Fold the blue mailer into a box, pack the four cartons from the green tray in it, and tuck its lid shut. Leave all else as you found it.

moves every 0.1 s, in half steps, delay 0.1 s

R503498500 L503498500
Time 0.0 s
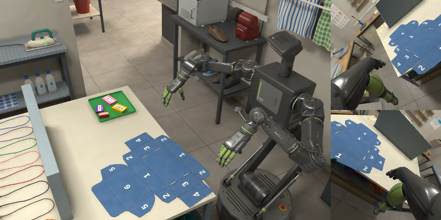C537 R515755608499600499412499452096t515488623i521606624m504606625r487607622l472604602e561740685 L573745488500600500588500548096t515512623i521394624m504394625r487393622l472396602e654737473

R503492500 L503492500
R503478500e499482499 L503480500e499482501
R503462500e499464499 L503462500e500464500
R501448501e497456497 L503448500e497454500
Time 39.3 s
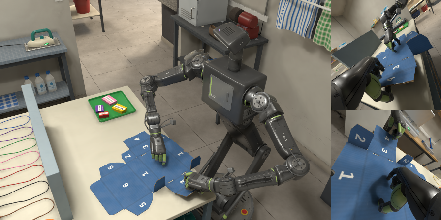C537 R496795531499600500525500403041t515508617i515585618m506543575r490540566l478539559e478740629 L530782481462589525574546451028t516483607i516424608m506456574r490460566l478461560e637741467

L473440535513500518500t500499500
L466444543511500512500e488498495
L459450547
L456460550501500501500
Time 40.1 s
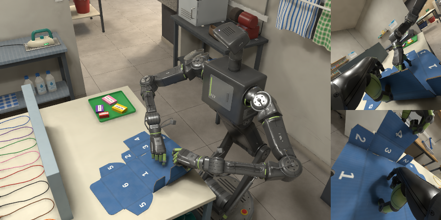C537 R496795531499600499525500403041t515508617i515585618m506543575r490540566l478539559e478740629 L515765501455584530570554453028t515483607i516424608m506455575r490460566l478461560e625741464

Rt502505501 L467500541
L474502531t501499499m500502499
L499488499e502490496
L525476465e532478493
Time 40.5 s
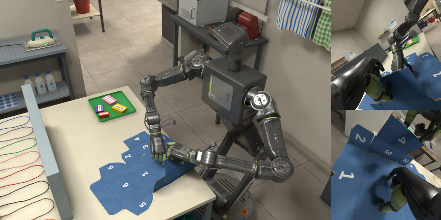C537 R496795531499600500525500403041t515508617i515585618m506543575r490540566l478539559e478740629 L510764506455584530570554453027t516482606i516424608m506457574r490460566l478461560e620741464

L546486437m500499500
R503524503t502503503i499507505 L555500427m500499500
R503504503t502503505i499508506 L557500422499500499500
R501482507t501504502i499502500 L552488429495500494500t499505504i499494505
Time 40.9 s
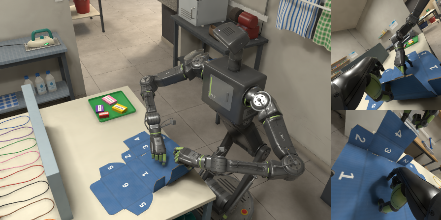C537 R496794531500600499525499403039t516510620i514584622m506543575r490540566l478539559e478740629 L522762492455584530570554453027t516482606i516424608m506456574r490460566l478461560e633738464

R499458517501498499500t499504493i501493487 L529458461491500484500t499509510i499491510
R497436532497494500500t500507486i502488485 L503436500486500475500
R494456565493488498500t499505495i501496501m500500499r500500499 L476460545480496472500
R491488594493484495500t500511495i501491501m500500497r500500497l501500498e508476592 L453502577480494472500t499501502
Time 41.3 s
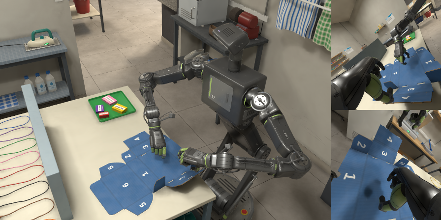C537 R496785538500600498529498404029t516517610i516578611m506543575r490540566l478539559e477735637 L524754489469593521578537450040t515491616i515415618m506456574r490460566l478461560e629730461

R488506607493482495500t500499499i500501499m500500499r500500499l501500500e517476600 L441526590484494474500t500501501
R487508606492482497500t500504498i501492492m500500499r500500499l501500499 L440534589486494475500
R489508601492482497500t501509499i502490493m500500497r500501498l500501498 L441536587484492476500
R490510600493480495500t501515497i503485493r500500497l500500497 L444538585486492478500e376504520
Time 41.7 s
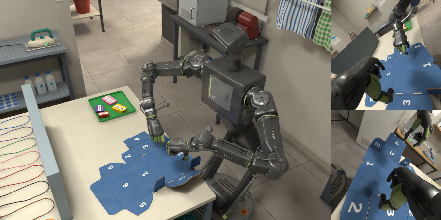C537 R493787561503600492542491409019t516523610i517570608m506544572r490540564l479539558e482730660 L511762508487599508585515450041t515492617i515415618m506456574r490460566l478461560e605732461

R490512600493480495500t500495497i499506500m500500502r500500502l500500502 L450548577487494479500
R492518593495482497500r500500502l500499503 L460562563490494482500
R497528562496488498500i498512502r500500502l500500502 L477574540493496490500
R500534527r500500501l500500501 L493582517
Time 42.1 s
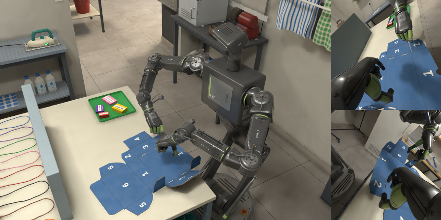C537 R491791579507599488552486416025t516519607i516575608m506543574r490540565l479539559e490726673 L502775521500600500588500453041t515492617i515415618m506456574r490460566l478461560e586736468

R503536506 L503586500
R503532497 L503582497
R503518497 L503564500
R501504501 L504546502
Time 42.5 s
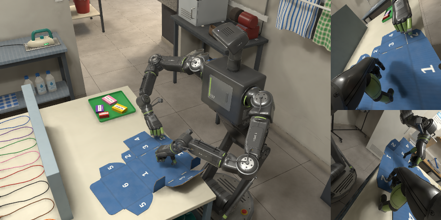C537 R491798580507599488552486416027t516518607i516576607m506544574r490540566l478539560e490728672 L502792521500600500588500453041t515492617i515415618m506456574r490460566l478461560e588745471

L503536500
R503500500500498500500t500499500 L503532500
L503526500
Rt500499500 L504526499t499499501
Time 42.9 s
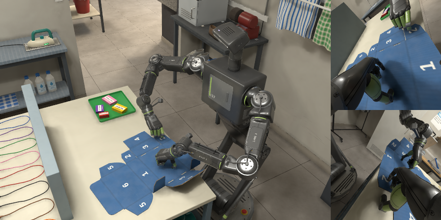C537 R491798580507599488553486416027t515518606i516576607m506544574r490540566l478539560e489728672 L502796522500600499588500453042t515493616i515415617m506456574r490460566l478461560e588746472

Rt501499500
L504526499t499498501
R500500497t501499500 Li500500501
R508500488 Lt499498501
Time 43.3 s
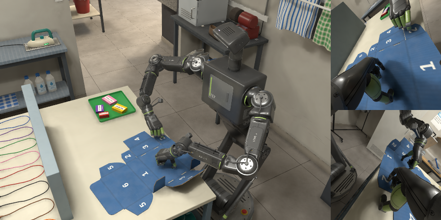C537 R491798580507599488553486416027t516517606i516576607m506544574r490540566l478539560e489728672 L502796522500600499589500453042t515493616i515415617m506456574r490460566l478461560e588746472

R517500477
R517502474
R513500478 Lt499497501
R509494486495500497500
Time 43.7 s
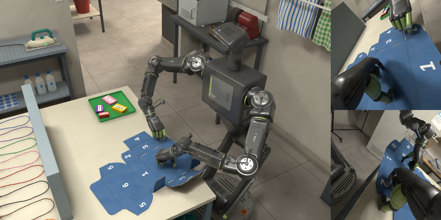C537 R494798576507599489553487416029t517516607i516576607m506544574r490540566l478539560e488730670 L502796522500600499589500453042t515493617i515415618m506456574r490460566l478461560e588746472

R506488492488500492500
R505482493485500489500 Li501499501
R505478493481500488500t500503498 Lt499496501i501498501
R506474492477500483500t500504498
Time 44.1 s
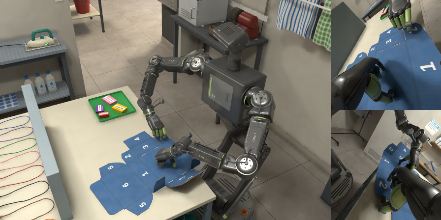C537 R495794576513597478552474418031t517514608i516576607m506544574r490540566l478539560e490730672 L502796522500600499589500454042t515493617i515416618m506456574r490460566l478461560e588746472

R506470492474500483500 Lt499495501
R509468486474500483500t499505498 Li500497501
R511468482474500483500t499505498
R513468478477500486500e503502503
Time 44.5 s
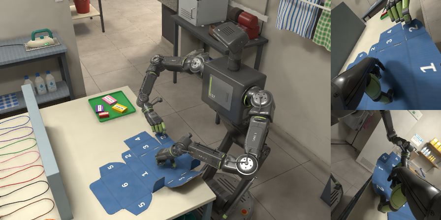C537 R496787574524589461547454425028t517517607i516576607m506544574r490540566l478539560e492730675 L502795521500600499589500454042t513493617i515416618m506456574r490460566l478461560e588746472

R516470475482500489500t498504498 Lt502494501
R520476469491500492500 Lt503494501i501497501
R523482463
R528488456t498498500 Lt504494501i501497501
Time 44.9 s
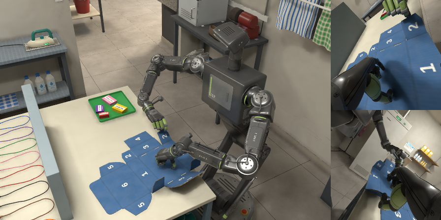C537 R500780570528584455545446428023t516522604i516576607m506544574r490540566l478539560e492730674 L502795521499600499589500454042t513492617i515415618m506456574r490460566l478461560e588746472

R531496454t498497501
R532508452t498494502 Li501497500
R531520454t499492503 Lt505495500
R529518458t500496501
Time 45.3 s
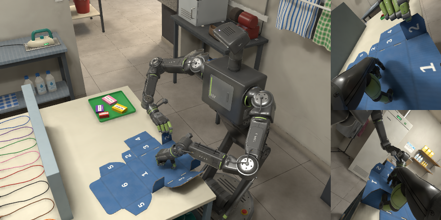C537 R507781560529584455545446429027t515518606i516576607m506544574r490540566l478539560e489735669 L502796521500600499589500454041t514491617i516414618m506456574r490460566l478461560e588746472

R526520463t501497501
R524526467 Lt504495501i499498501
R521532470e493524471
R518534476t501500500e497522476 Lt505496501i499499501
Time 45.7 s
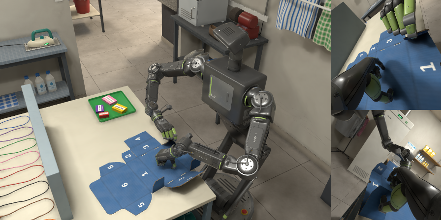C537 R513788552529584454545446429029t515515607i516576607m506544574r490540566l478539560e488740663 L502796521500600499588500453041t514492617i515414618m506456574r490460566l478461560e588746471

R512532484e501522480
R506524492e502514490
R503514495t501501499
Lt506495501
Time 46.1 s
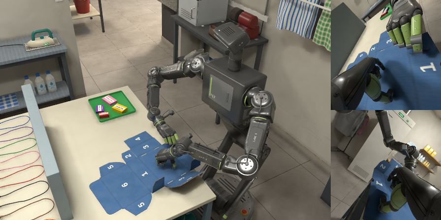C537 R514791551529584454545446429029t516516607i516576607m506544574r490540566l478539560e488743660 L502795521500600499588500453042t514492617i515415618m506456574r490460566l478461560e588746472

hold
Rt501501499
R500502500 Li499498500
R494484508 Lt507494500
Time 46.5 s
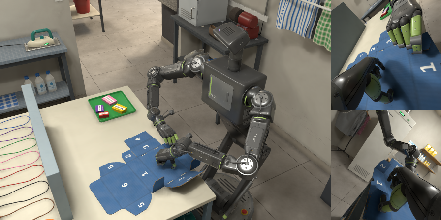C537 R514791551528585455545447428028t516517606i516576607m506544574r490540566l478539560e488743660 L502795521500600499588500453042t514492617i515415618m506456574r490460566l478461560e588746472

R483462520
R468440536500500500500
R456430550505500503500
R443436556512500508500t499500500 Lt507495501i499500501
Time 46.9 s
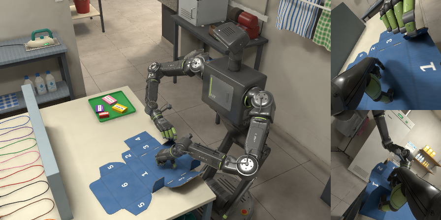C537 R508780558527586456546448428027t517518606i516576607m506544574r490540566l478539560e488734667 L502796521500600499588500453042t515491617i515413618m506456574r490460566l478461560e588746472

R431452549519502512500
R418482517521504511500t499499500
R407510484518504508500e472498460 Li500501501
R404526462515506508500
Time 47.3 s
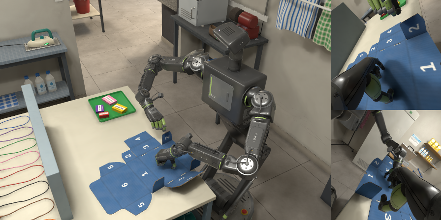C537 R491776563520593468547462420027t516517606i516576607m506544574r490540566l478539560e486728667 L502795521499600499588500453042t515492617i514414618m506456574r490460566l478461560e588746472

R405528456515508508500
R408530457515506508500
R408530457512506508500 Lt507494500
R409530455512508508500e476506425 Li500501500
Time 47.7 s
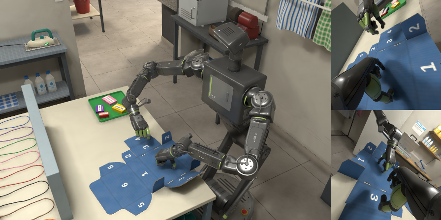C537 R470782554513596477545473415028t516517606i516576607m506544574r490540566l478539560e479732652 L502795521500600499588500453042t515492617i515414618m506456574r490460566l478461560e588746472

R410530457514508509500
R412532458514506509500
R421538463512506508500
R448538474 Lt504496501
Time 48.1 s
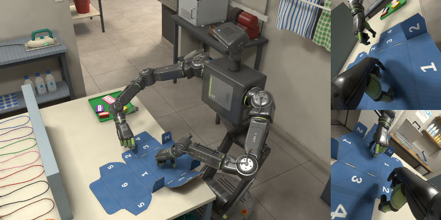C537 R451790545508599486542484410028t516517606i516576607m506544574r490540566l478539560e476734633 L501796521500600499588500453040t517490617i515414618m506456574r490460566l478461560e588746472

R474538489503504503500
R492538497501502504500 Lt503496501i500501501
R499536499 Lt503496501
R500522500 Lt503496501
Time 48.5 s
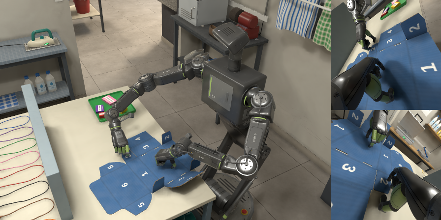C537 R447797543506599487541486410027t516517606i516576607m506544574r490540566l478539560e476737627 L501796521499600499588500453041t517491616i515415618m506456574r490460566l478461560e588746472

R501510501500500500500 Lt502496501
hold
R501510501
Lt502496501
R507506496499502499500
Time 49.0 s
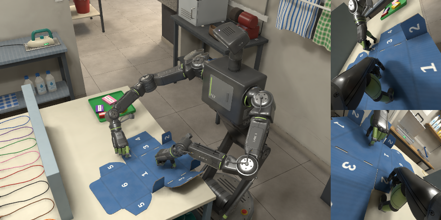C537 R447798543505599487541487410027t516518606i516576607m506544574r490540566l478539560e476737627 L501796521499600499588501453040t516491616i514415618m506456574r490460566l478461560e588746472

R515502492499504499500
R518502487499504499500
R515500487e497498497 Lt501496501i501500500
R510494491495500497500t501499500e499498501
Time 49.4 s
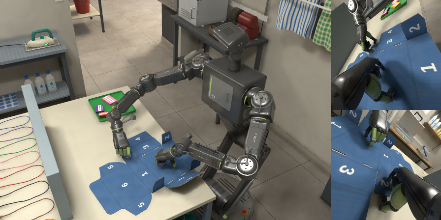C537 R449797542504599487538487409029t515516607i516576607m506544574r490540566l478539560e476737628 L501796521499600499588500453041t516491616i514415618m506456574r490460566l478461560e588746472

R509488492489500494500
R509482495482500492500t502502500 Li502500501
R509476495478500490500 Lt500495501
R510472493474500489500t502503499
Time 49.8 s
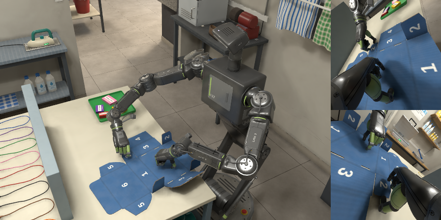C537 R450794541509597476537475411030t515515608i516576607m506544574r490540566l478539560e477739631 L501796521500600499589500454041t516492616i515415617m506456574r490460566l478461560e588746472

R510470491471500486500t503504498
R513468488471500486500 Lt500494501i501499501
R517466483472498487500t503505498 Lt500494501
R523466477475498490500t502505498
